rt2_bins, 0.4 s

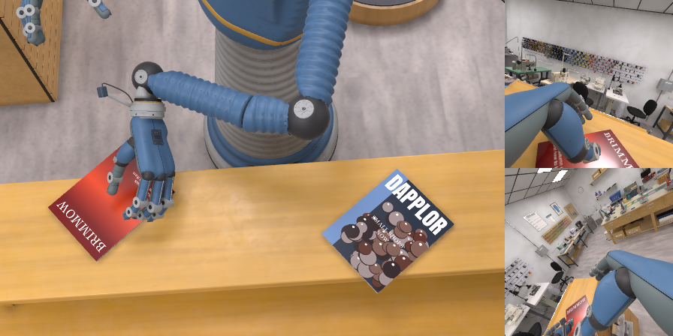R 621 -53 344, 44 78 -44, 81 -56 -18, 154, tips 26 -17 196, 37 167 198, 7 168 200, -22 168 194. L 818 262 84, 75 -2 -66, -18 -97 -17, 66, tips 26 -27 198, 37 -118 200, 7 -118 200, -22 -139 194. Camera 1010 978 1778, -26 -29 -92, -67 74 -5

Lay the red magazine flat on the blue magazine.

0 128 129 128 128 128 128 0 128 128 128 128 128 128 128 128 128 128 128 128 82 126 129 169 106 103 184 128 122 128 128 133 128 128 133 128 128 128 128
